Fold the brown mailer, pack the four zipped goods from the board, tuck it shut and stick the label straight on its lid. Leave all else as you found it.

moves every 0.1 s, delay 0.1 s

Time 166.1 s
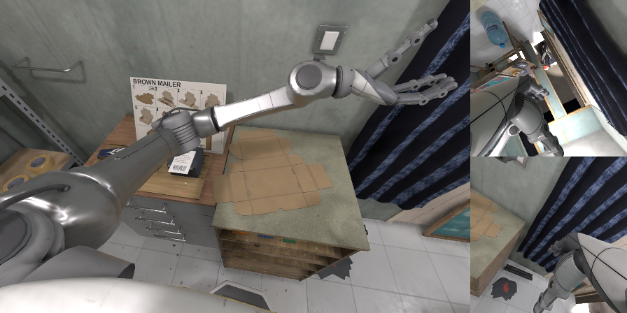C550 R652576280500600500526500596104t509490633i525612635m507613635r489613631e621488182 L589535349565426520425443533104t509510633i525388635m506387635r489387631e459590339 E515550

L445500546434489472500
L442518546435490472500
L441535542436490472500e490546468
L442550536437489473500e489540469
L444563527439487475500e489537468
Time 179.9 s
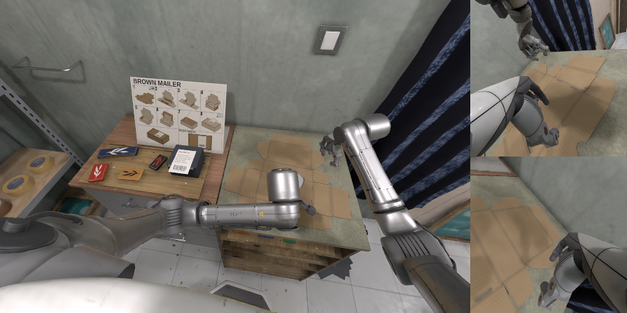C550 R594649372502598478486522597029t514519624i517581624m507547580r489543571e601618273 L548652329498600498441497419034t513484632i517415633m506453580r490457570e450630303 E515550

R506497529496498499500m500500501 L502516496t499506499e499503495
R505502528496498499500i500501500r500500501 L499517499t500502499e497502495
R505507525497498499500i500501500 L498516500500499500500e496502496
R504510518499499499500 L498513500
R503512512 L499509499
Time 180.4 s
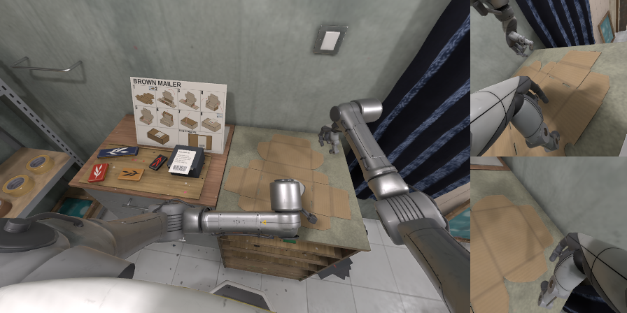C550 R598650386504595470483530594029t515519622i516582624m507547581r489543572e597604290 L550660327498600498442497419042t512489630i517409632m506453580r490457571e451632300 E515550

R501515508 L499508498
R501516506 L499508499
R501517504 L499509499
R500515503 L498511499
hold
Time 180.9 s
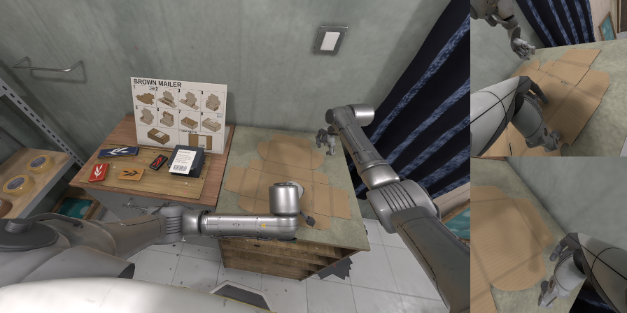C550 R600660391504596471483529594029t515519622i516582624m507547581r489543572e593600297 L551663328500600500442499419042t512489630i516409631m506453580r490457571e450633299 E515550

R500502500
hold
hold
hold
R500503499
R500507499 Li501500502
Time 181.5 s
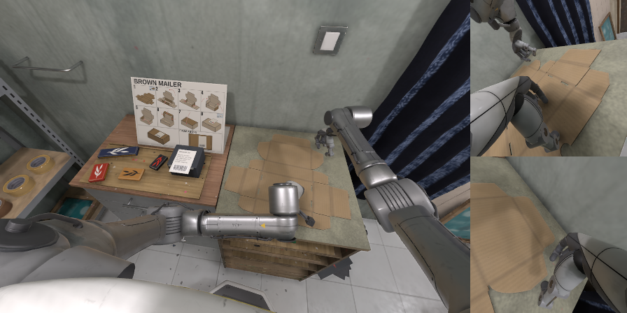C550 R600660392505596471483529594029t515519622i516582624m507547581r489543572e592600297 L551663328500600500442499419042t512489630i516409631m506453580r490457571e450633300 E515550

R499509499
R499508498
R499505496 L498511499i501499502
R499503494
R499503493
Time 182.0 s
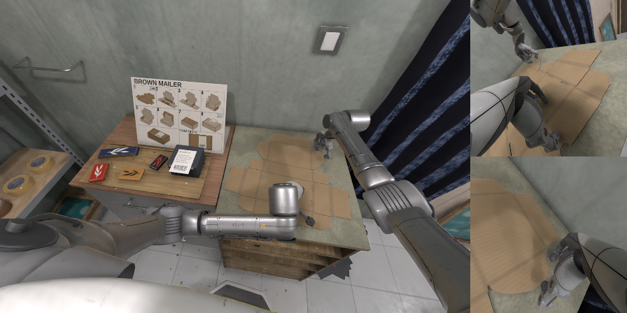C550 R600664391505596472483528594029t515519622i517582623m507547581r489543572e592601296 L551663328500600500442500419042t512489630i516410632m506453580r490457571e450633300 E515550

R499503493
R498503493 Li501498501
R498503493
R498503493i500501502
R498503494 Lt500500501
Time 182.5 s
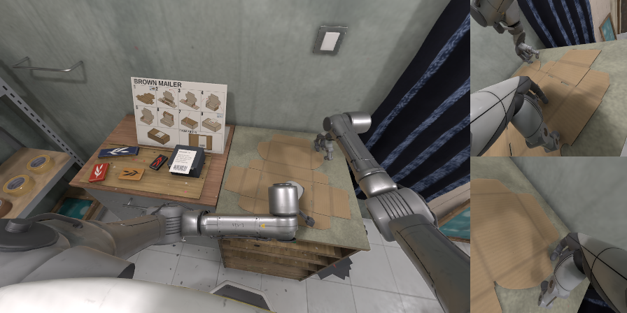C550 R599663389505596473483528595031t515519622i516585623m507547581r489543572e593604293 L551663328500600500442500419042t512489630i516410632m506453580r490457571e450633300 E515550

R498501495i500498501
R498499496i500496501
R498495496i501494500 Lt500501500
R498491496i501493500 Li502497501
R498487496i501491499
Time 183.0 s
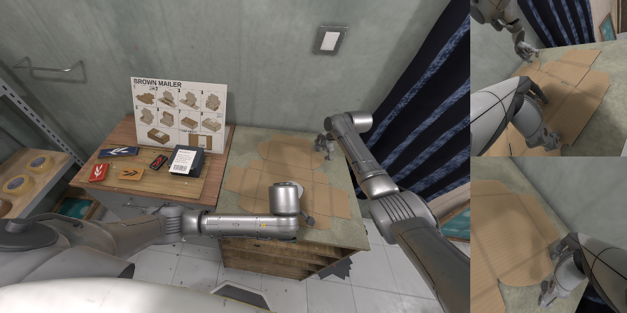C550 R599661387505596472483528594032t515519622i515589625m507547581r489543572e594605292 L551662328500600500442499419042t512489631i516410632m506453580r490457571e450633299 E515550

R497484494i502489498
R497481492i502488497 Li501496501
R496479490i502486497
R495478486i502486497 Li501495502
R493477483i503485497 Lt500499500i501494502
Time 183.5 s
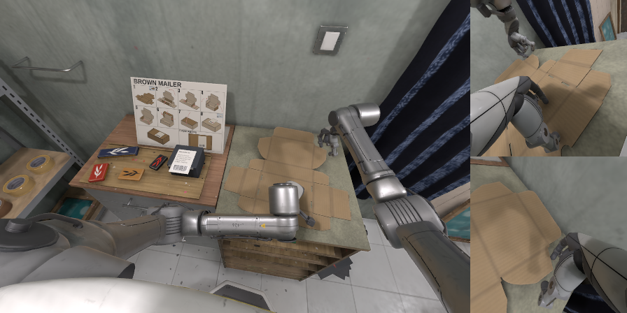C550 R599652385505596473484528595032t515519622i515588625m507547581r489543572e597606289 L550663328500600499442499419042t512491631i516411631m506453580r490457571e450633299 E515550

R492478479i503484496 Lt500498500i501492502
R493484480i503483496 Li501489501
R496501494 Lt501497499i501488501
R502516511i502489498 Li500487501
R504524519i501493499 Li500487501
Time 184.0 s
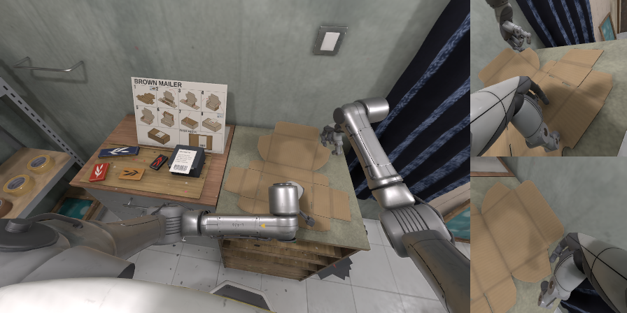C550 R597644381505596473484528595026t515519622i517576621m507547581r489543572e600608286 L551663328500600500442499419040t512489631i517413631m506453580r490457571e451633300 E515550

R505525519i501496500
R504522516i500499501 Li499485501
R503518514t500501500 Li499484501
R501516514502500500500t501505500i499503502 Li499483501
R500515513i499503502 Lt500501501i499484501
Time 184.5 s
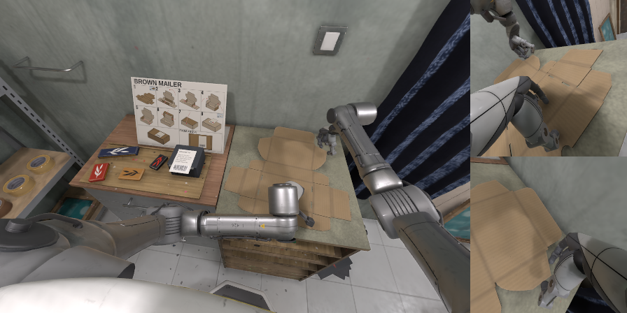C550 R599657391504596471483529594024t515520622i518574622m507547581r489543572e594601295 L551663328500600500442500419039t513487630i517411631m506453580r490457571e450633300 E515550

R499510507t501505500i499503501 Li499484501
Rt500502500i500498500m500500499r500500499 Lt499502501
R500500500t500507498i501490497m500500497r500500497
Rt500502500i500499500m500500499r500500499 Lt499504500i499488500
R500501499t500506499i500496499
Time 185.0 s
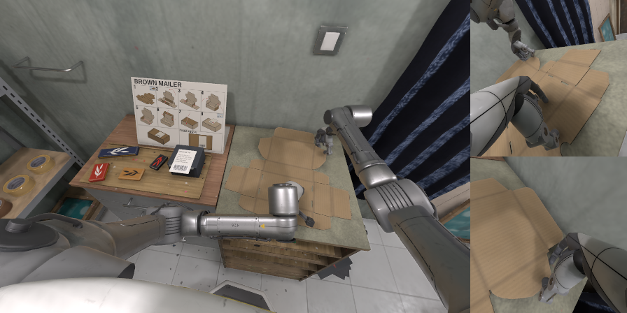C550 R599659393504596472483528594016t516527621i518571622m507547579r489544570e592600297 L551663328500600500441500419040t513487630i516408632m506453580r490457571e450633300 E515550

R499503491t500499501i499505501m500500502r500500502 Lt499505500i499489500
R498504483t500500501i500499501r500500501
R498501483500502500500t501502501i500501501 Li500495500
R497496488500503500500t501504500i500501500 Li500496501
R497492493499503500500t501505500 Lt499504501i500498501
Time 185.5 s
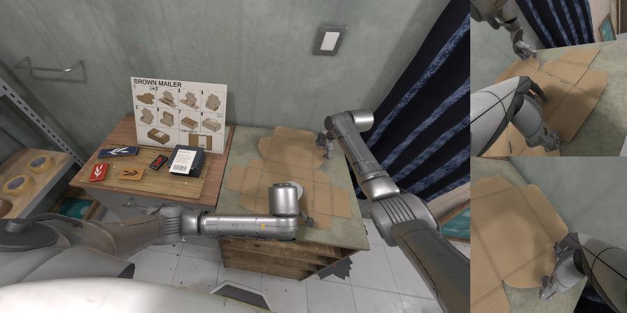C550 R598659387504596473485527595015t516530622i517576624m507547580r489543571e595607290 L551663328500600500441500419044t513489630i516403632m506453580r490457571e450633300 E515550

R497490495498503500500t501505500 Li500499501
R497489497498503500500t501505500i500499500 Li500500501
R497488497499503500500t501505500 Li500501500
R497488497499503500500t501505500 Li501502500
R497489497499503500500t501505500
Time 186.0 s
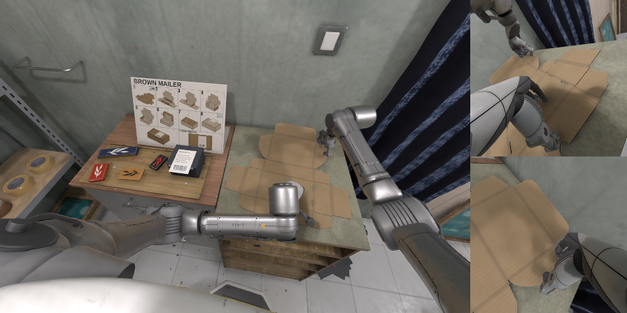C550 R597653385502596471491529595009t517537622i517577624m507547580r489543571e595607289 L551663328500600500442500419045t512489630i516404632m506453580r490457571e450633300 E515550

R497490497500503500500t501505500 L497511499498500502500i501504500
R497490496500503500500t501505500 Li501505501
R497490496500503500500t501505500
R497489495500503500500t500501500i500498499 Li501506501
R496487492502502500500t500502499i501495499m500500499r500500499 Li501507501
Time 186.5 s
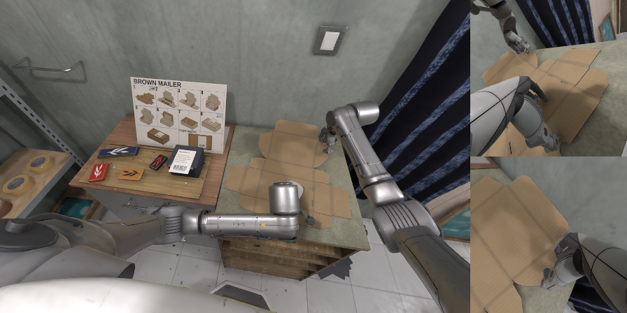C550 R595649383500596471496529596002t519544622i517577624m507547580r489543571e596608288 L551663328500600499442499419045t512490631i516404631m506453580r490457571e450633300 E515550

R496484489504502500500t500504498i501492498m500500496r500500497 Li501508501
R496483487505502500500t500505497i501492497 Li502509501
R496482485506502500500t500506498i501492497m500500496r500500497 Li502510501
R494480480507503500500t500505499i501493498m500500497r500500497
R492476473509504500500t500503500m500500497r500500497 Li502511501
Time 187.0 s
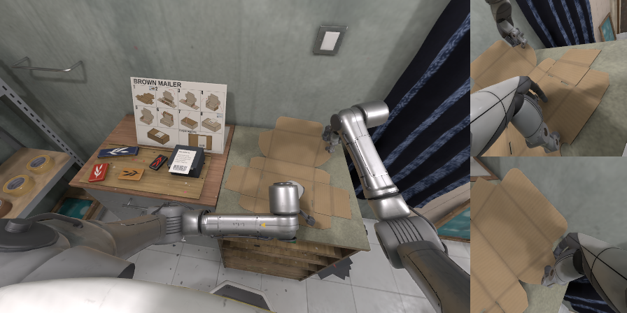C550 R593640375499598482501518598000t520550620i518570622m507547575r489544567e598616278 L551663328500600499442499419045t512491631i516405631m506453580r490457571e450633299 E515550

R490476466511504500500t500503500i501495499m500500497r500500497 Lt500501500i502511501
R488478461512504500500t500504499i501494498m500500497r500501497 Li502512501
R486482456511502499500t500505499i501494498m500500497r500501497 Lt500499500
R485487453511501499500t500505498i501494498m500500497r500501497 Li501512501
R485494451510499500500t500505498i501494498m500500497 Lt500498500i501513500
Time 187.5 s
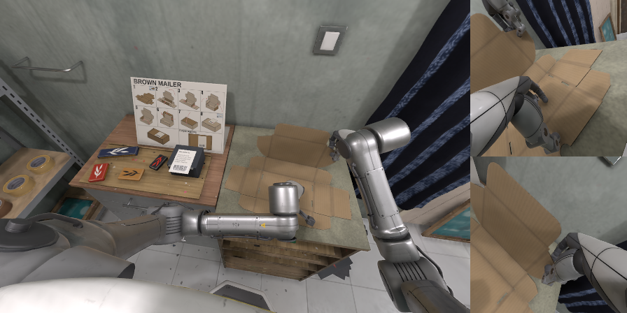C550 R588630357500600502507498600000t520551621i518568623m507547571r489544563e598626262 L551663328500600500442500419046t512492631i516406632m506453580r490457571e450633300 E515550

R485500451508497500500t500505498i501493498m500501498r500501498
R486506453506496500500t500505498m500501498 Li502514500
R488509459505495500500t500505498m500501499r500502499 Lt501497500
R493507475t500506497m500501499
R497503491t500507497 Lt501496499i501511500
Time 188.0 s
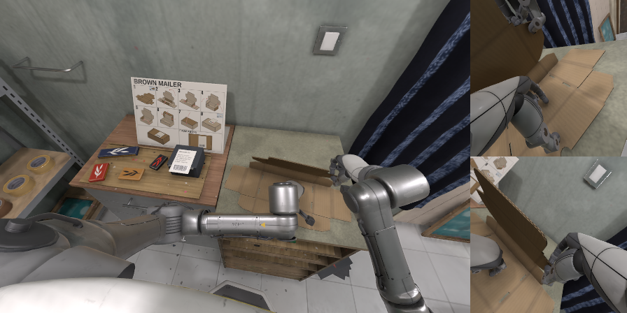C550 R581632334500599517501483599000t520550622i518569624m507548568r489547560e596638233 L551663328500600500441500419043t512491631i517410632m506453580r490457571e450633300 E515550

Rt501507496
Li500510500
Li500508501
R500500503499498500500t500505497i501494498 Lt500499500
R507494521495494500500t500502499i500498499 Li500507501
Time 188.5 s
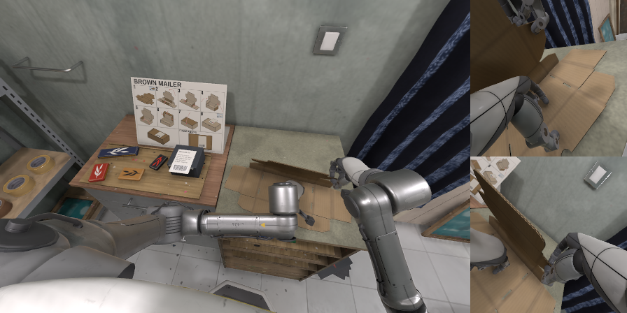C550 R581632334500599516501484599000t520550622i518569623m507549567r489547560e596637233 L551663328500600500441500419039t513488630i517412632m506453580r490457571e450633300 E515550

R514488540490489499500t500499500i500501500 Li500506501
R518490548489486499500 Lt500501501i500506501
R517495546490484499500t500498500i500501500
R516501541491483498500t500498500i500501500 Lt500501501i500504501
R516504538492483497500t499496500i499503500
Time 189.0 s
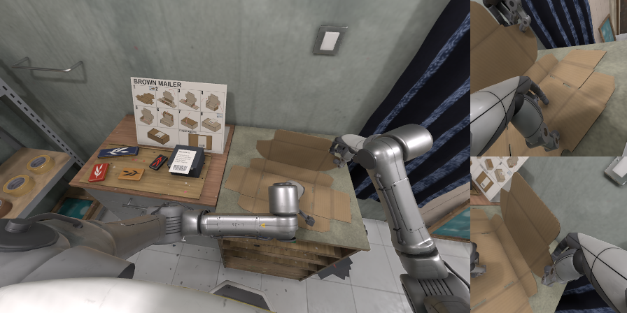C550 R590629355500600498475502597000t519549622i518570623m507549567r489547560e609622259 L551663328500600500441500419039t513488630i517413632m506453580r490457571e450633300 E515550

R514507535494482498500t499491501i499507500m500499504r500499503 Lt500501500i500502500
R512510531496482498500t498485501i499509500m500498507r500499505 Li499502500
R512512528497481498500t497481500i499510501m500498508r500499506 Lt500502500i499501500
R511513526498481498500t497482500i499511505m500499508r500499506 Li499501501
R507516522499481498500t498484499i500514508r500499505 Lt499503501
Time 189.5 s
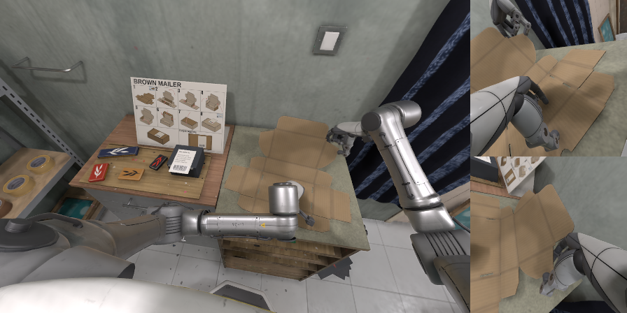C550 R597634370506599489447512584016t517532622i516581624m507547575r489546566e613610272 L551663328500600500441500419039t513488630i516412631m506453580r490457571e450633300 E515550

R503520517500481499500t498490500i500512508m500501504r500498504 Li499500502
R500523512500481499500i501510505
R499525510500481499500r500499502 Li500498501
R499525509501481500500i500500501
R498524508501481500500i500495499 Lt499504500i500497501
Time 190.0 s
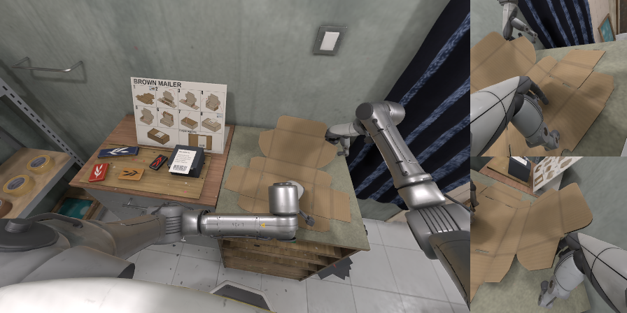C550 R599648378510599491419513557037t515519622i517597634m507547580r489543571e610601285 L551663328500600500441500419039t513488631i516412632m506453580r490457571e450633300 E515550

R495523504500481500500i500493498 Li500497501
R491521498499483500500i500494497 Lt499505500i500496501
R483518487495488502500i500496497
R476516477490494503500t500501501i499497497 Li499495501
R474513472489497503500i499498497 Li500494501
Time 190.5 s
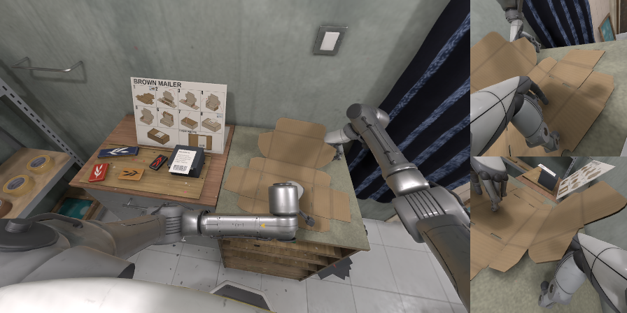C550 R592658374509599486407513534033t514519622i517588630m507547580r489543572e604600290 L551663328500600500442500419040t512489630i516412631m506453580r490457571e450633300 E515550

R479503472492499502500t500500499i500498497 Li500493501
R486494474495500501500i500498497 Li500492501
R491488477497500501500t500500498i500497497
R493486479t500502499i500497497 Lt499504500i500491501
R493487480501500500500t501504499
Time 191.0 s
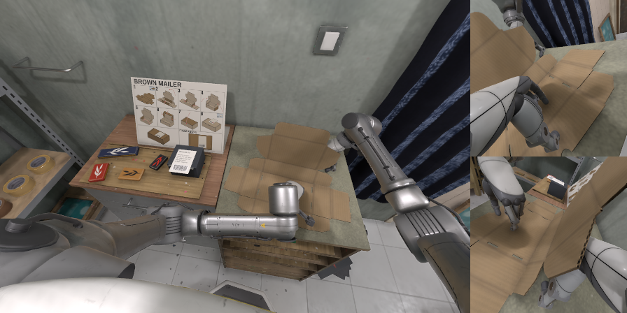C550 R585656362507597478406514532031t515519621i516584625m507547580r489543572e607606283 L551663328500600500441500419040t512489630i516412631m506453580r490457571e450633300 E515550

R492491479503500499500t501504499 Li500490501
R493494478506500498500t501504499i500499499e507518474
R493498477508500497500t500499501 Li500489501
R492502478509500497500t499497502 Lt500502500
R493505481507500498500t499495502 Li500488501
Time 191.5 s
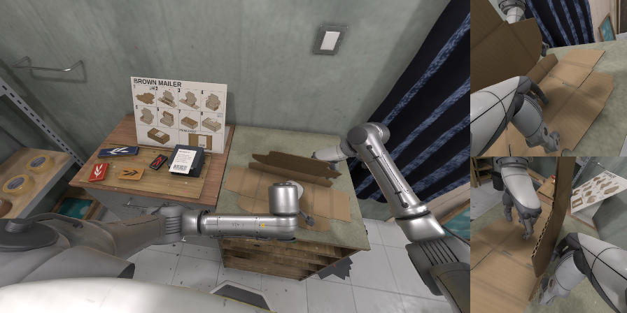C550 R581653350511599491407514534027t515522621i516583623m507547580r489543572e612616266 L551662328500600500441500419041t512490630i516411631m506453580r490457571e450633300 E515550

R494507484505500499500
R495509487 Lt500501500i500488502
R496510489500499500500 Li500487502
R496511490
R497511491 Li500486501
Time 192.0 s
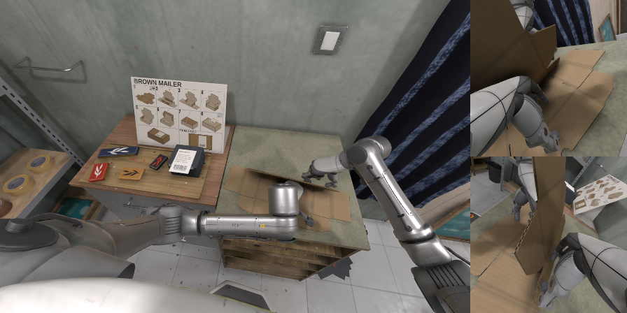C550 R580656345512599496407513535030t514519622i516582623m507547580r489543572e613620259 L551662328501600500441501419042t512490630i516411632m506453580r490457571e450633300 E515550

R497509493
R498508495i500501502 Li500485500
Rt500501500 Li499484500
Li499483500
R499507496 Li499483500
R500502500i499503503 Li499482500r499500501
R502497505
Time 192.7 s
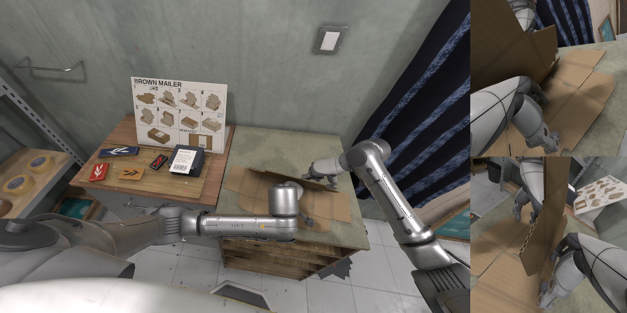C550 R579656344512599496407512536030t514518622i517581622m507547580r489543572e613620257 L551662328501600501441501419042t512490630i517412632m506453580r490457571e450633300 E515550

R507492512 Li499481500
R512490518t500499501i500505502 Li499481499
R519492520t499495504i500508505 Li499483499r501500500
R525496518t498492508i500512508
R533501515t497489510i501510510 Li499489500
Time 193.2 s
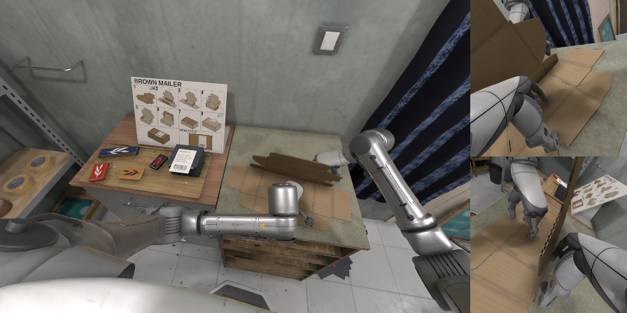C550 R584652351512599495407513534033t514518623i516587626m507547580r489543572e614616264 L551662328501600500441501419044t513489630i516405632m506453580r489457572e450633300 E515550

R538504510t497489508i501509507 Lt500503500i499490500
R540500502501500501500t498489504i501506503 Li499491500
R541495493501500502500t499492501i500507500 Li499492500
R537493483502500503500t499491500i500508499 Li499494500
R529494475502499504500t499491499i500509498 Lt500503500i499495500
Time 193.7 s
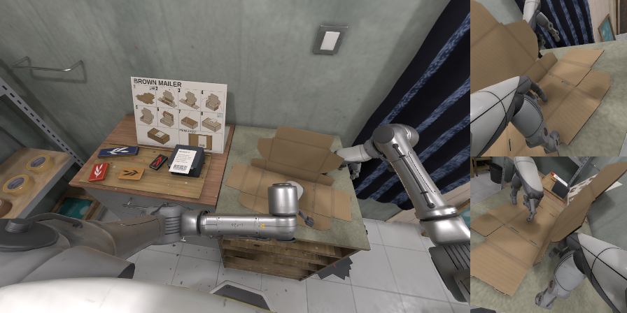C550 R606652353510599496407511534059t510501634i517603636m507547580r489543572e622609262 L551662328501600500441501419045t512489629i516403632m506453580r490456572e450633300 E515550

R510499467t499490499i500507498 Li499496501
R492505462500498502500e503515465 Li499497501
R479508462500498502500i500503500 Li500498501
R472508469500498502500 L497509500i500499501
R464506486 L497502500i500500501
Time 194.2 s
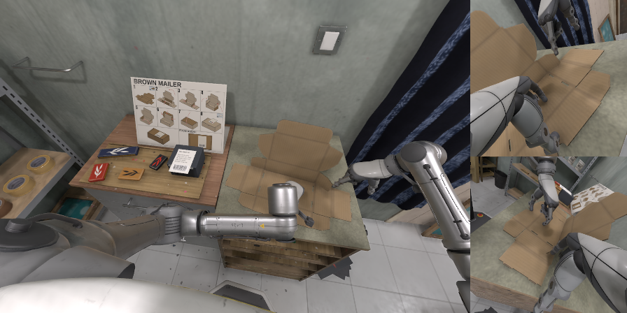C550 R605653335505600499405505532074t509489633i516612634m507547580r489543572e624616245 L551663328501600500441501419046t512491629i515404632m506453580r490456572e449633300 E515550

R458504501500499502500 L496495500497500502500t500498499i500505500
R456502510i500499500 L488491496497503496500t502491495i501510496
R455501512500500501500 L480489490498507490500t502491494
R454500511 L474490485499510487500i501506495
R455500511501500501500e477510517 L472492484500510486500t501497497i500505495e446499491
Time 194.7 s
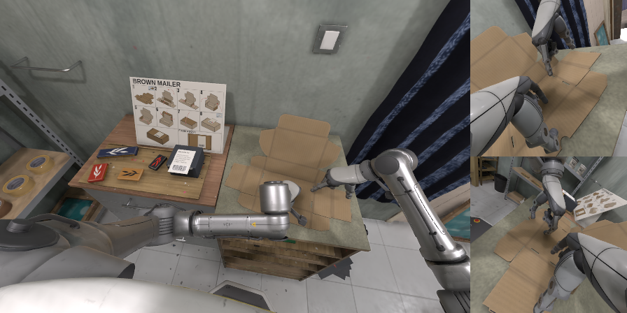C550 R583655336503600499405503531074t509489633i516612634m507547580r489543572e616621248 L545659324509600497436503423034t514483624i517413628m506453580r490456572e436634297 E515550

R457501512e476510518 L472495485499510485500t500495501i500506499r500500499
R459504511500500502500 L474498488499510485500t501483499i502519496m500500497r500500497
R470510508 L480505494499507489500t500501500i500501498m500500501r500500499
R484515504 L488512498499504495500t499500501i500501499m500500501
R494515501501500500500 L495510499t499508499i499490500
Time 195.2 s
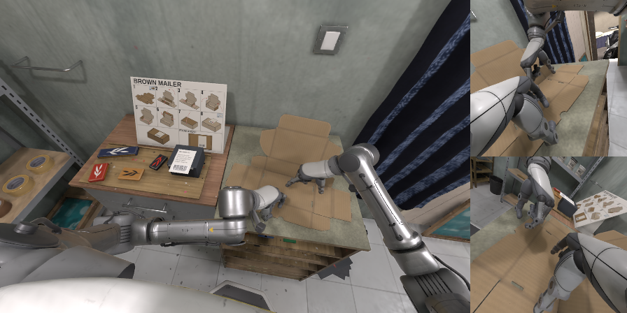C550 R565657342501600498405502531074t509489633i516612634m507547580r489543572e608625255 L535658319529595494427518434016t516473623i518427624m506453578r490456570e416632292 E515550

R499512499 L499504499500500499500r500500501
R500509499
R500508499
R500510498 Lt500501500
R500512498i500499501
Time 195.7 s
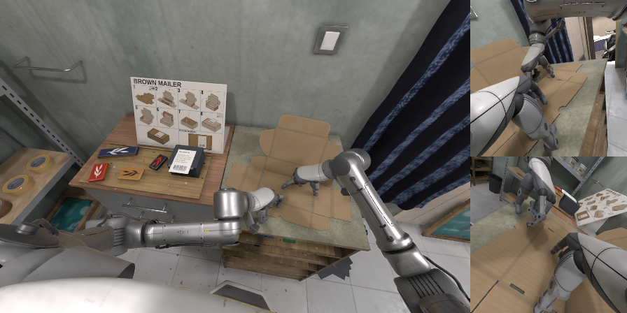C550 R563663343501600500405501531075t509489633i516613634m507547580r489543572e605626255 L533661320531595493427519434029t515480622i517417624m506453580r490457571e413632291 E515550

R500513499
Rt500501501
Rt500502501i501499500
hold
hold
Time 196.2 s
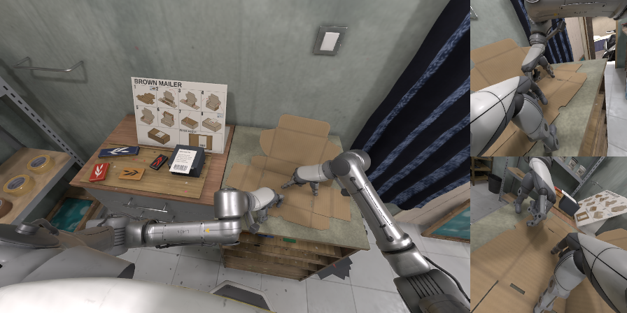C550 R563663344500600501405500531075t509489632i516612634m507547580r489543572e606626256 L534661320531595493427519434030t514481622i517417624m506453580r490457571e414632292 E515550

Rt500503501
Ri501498501 L500500501
Ri501496501 L501500501
Ri501495502 L501500501
Rt500504501i501493502
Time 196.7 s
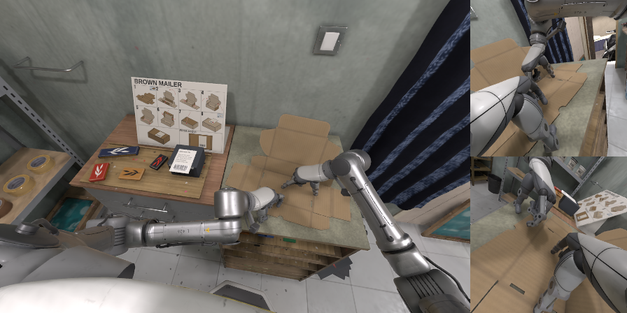C550 R564663344500600501405500531076t509488633i516613634m507547580r489543572e606626256 L534661321531595493427519434030t514481622i517417624m506453580r490457571e414632292 E515550

Ri501491502
Rt501505502i501490503
Ri501489503
Rt501506502i501488503
Rt501507502i501487503 L500500501
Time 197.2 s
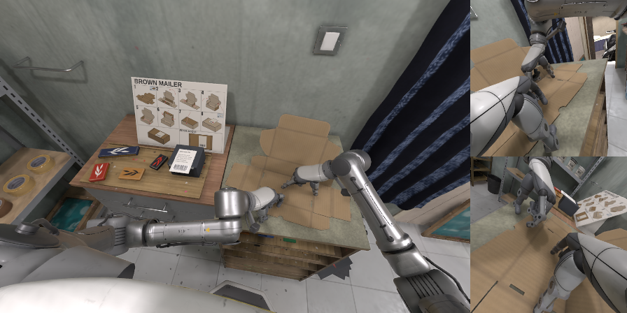C550 R563663344499600501405499531076t508488632i516612634m507547580r489543572e606627255 L534661321531595493427519434030t514481622i517417624m506453580r490457571e414632292 E515550

Ri501486503 L500502502
L500505504500501500500
Rt501508502 L500506505
Rt501509503 L501506505
L501506505
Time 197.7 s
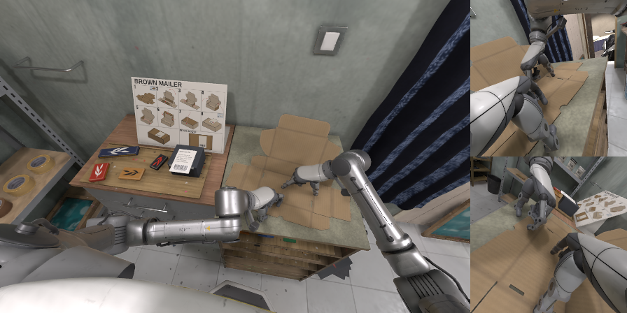C550 R563663344499600501405499531076t508487632i516611634m507547580r489543572e606627255 L534663322531595493426519435030t514481622i517417624m506453580r490457571e414632292 E515550

Rt501510503 L500506504500501500500
Rt501511503 L501504505
L502503507
L502503509
Rt502511503 L502503509
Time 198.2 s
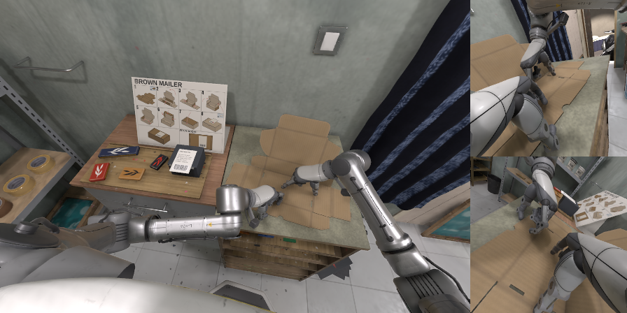C550 R563663344499600501405499531076t508488632i516612634m507547580r489543572e606627256 L535664325531595492426519436031t514482621i517417624m506453580r490457571e415631294 E515550

Rt502512503 L501503508
Ri503486504 L501502506t500497501
L501500505t501496502
Rt502513504i504486504 L500498504t501494502
L500495504t501493501
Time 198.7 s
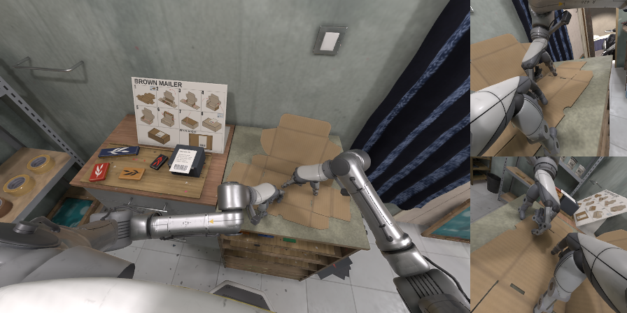C550 R564663344500600501405500532075t509488632i515612634m507547580r489543572e606627256 L535663326531595492426518435034t514486623i517417624m506453580r490457571e416631296 E515550

L500493504t501492500
Ri505486504 L501490505t502491499
L502488506t502490498
L503487507t502489497
Rt502513503 L502488506t501497499
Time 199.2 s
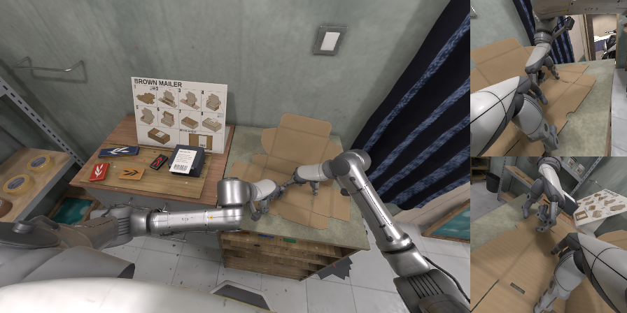C550 R564663344500600501405500532074t509489633i515612634m507547580r489543572e606627255 L536659328531595493426519436026t515477622i517417624m506453580r490457571e416629298 E515550

L501492503t500503500
Ri505486503 Lt499505501
hold
Ri506486504 Lt500502500
hold
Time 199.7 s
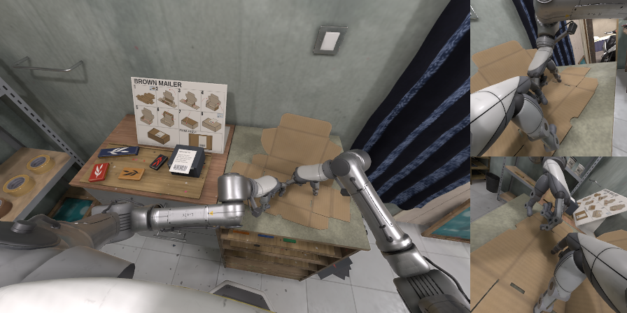C550 R564663344500600501405500532075t509489633i516613634m507547580r489543572e605627255 L536656329531595493426519436029t515481623i517417624m506453580r490457571e416628300 E515550

hold
L496501491500502500500
L493503483500503500500
L493509487
Rt502512503 L495513496500501500500
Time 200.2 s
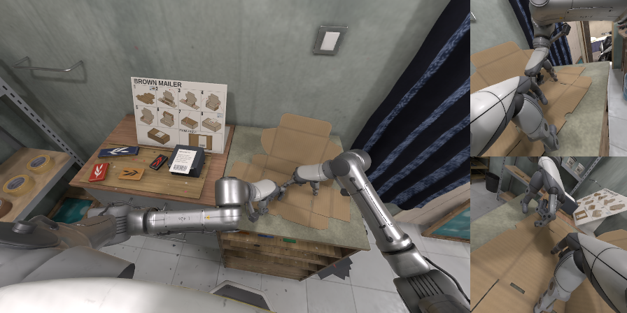C550 R564663344500600501405500533074t509490633i516612634m507547580r489543572e605627255 L534657324531595492424519438030t514481622i517417624m506453580r490457571e414629298 E515550

Rt502511503 L497510500
Rt502510503
hold
Rt501509502i506486504
hold
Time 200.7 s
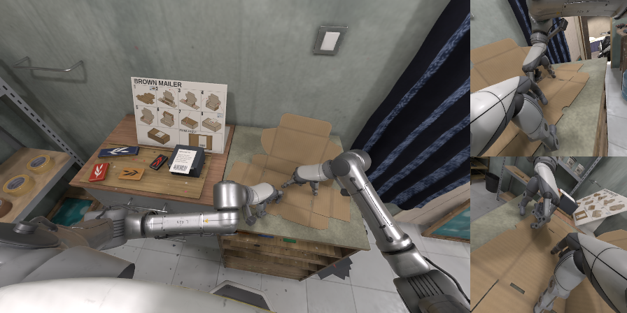C550 R563663344500600501405500533074t509490633i516612634m507547580r489543572e605627255 L533661324531595492424519438030t514481622i517417624m506453580r490457571e413629296 E515550

Rt501510502 L501503501
L501506501
Rt501510503 L501507501
Rt501509502 L500506501
Rt501507502 L500506501e500499502
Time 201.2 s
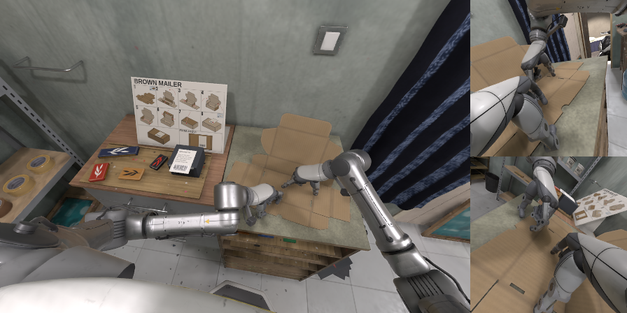C550 R563663344500600501406500533075t509489633i516612634m507547580r489543572e605627255 L533663325531595492424519438030t514481622i517417624m506453580r490457571e413630295 E515550

Rt501507501 L501506501
Rt501506501 L501505503
L502505506
Rt501506501 L503505508
L503505508
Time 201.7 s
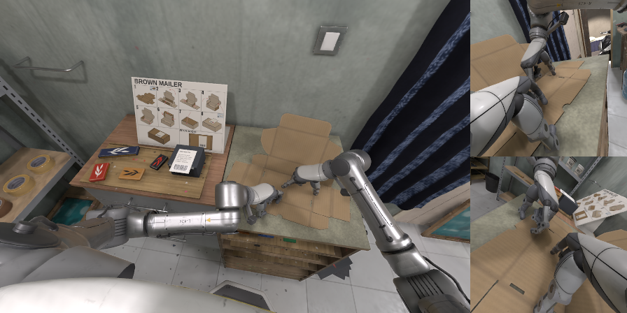C550 R564663344500600501405499533075t509488632i516612634m507547580r489543572e606627256 L534664326530595491424519438032t514483621i517417624m506453580r490457571e414629298 E515550

L502504508t500498502
L501504508t501496502
L500502507t501494503
L500500507t501492502
L500497507t501491502
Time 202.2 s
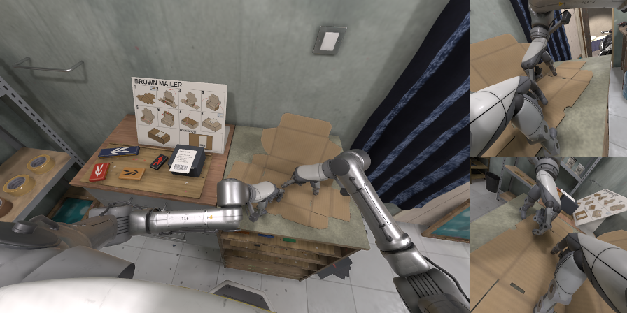C550 R564663345500600501405500533075t509489632i516612634m507547580r489543572e605627256 L535664328530595491424518437035t514487622i517417624m506453580r490457571e415629299 E515550

L500495507t502489501
L501492506t502488500
L502488507t503486498
Ri507486504 L503486508t503485497
L504486510t503483496
